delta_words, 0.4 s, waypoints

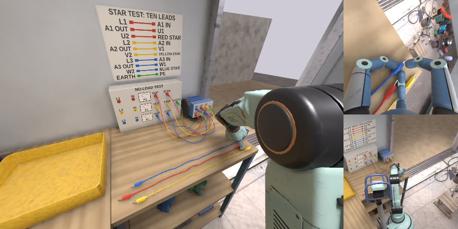R 380 449 475, 57 79 23, 68 -30 -67, 20, tips 0 -17 132, 16 10 133, -14 10 132. Base. Head -24 30. Camera 1307, 0 51 86, 100 0 0

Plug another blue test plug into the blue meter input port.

R left 1 down 4 near 1 tipaway 0 close 10t500505501i494496500m504496501 B500500500 E500500
